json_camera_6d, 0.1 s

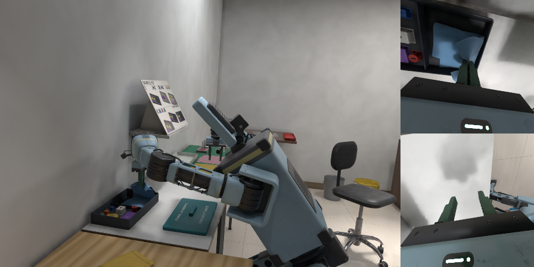R 85 143 1792, -6 99 15, 99 7 -7, 50. L -279 237 1491, -5 97 22, 27 -20 94, 3. Base. Camera 1352, 6 -98 -16
{"right": {"position": [0.085, 0.143, 1.792], "rotation": [0.084, -0.150, 0.985, 0.995, 0.069, -0.075], "gripper": 0.050}, "left": {"position": [-0.279, 0.237, 1.491], "rotation": [-0.963, -0.105, 0.249, 0.266, -0.204, 0.942], "gripper": 0.003}, "base": [0.000, 0.000, 0.000]}

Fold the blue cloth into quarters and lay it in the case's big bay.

{"right": {"position": [0.085, 0.143, 1.793], "rotation": [0.084, -0.150, 0.985, 0.995, 0.069, -0.075], "gripper": 0.050}, "left": {"position": [-0.289, 0.260, 1.468], "rotation": [-0.968, -0.097, 0.233, 0.247, -0.181, 0.952], "gripper": 0.001}, "base": [0.000, 0.000, 0.000]}
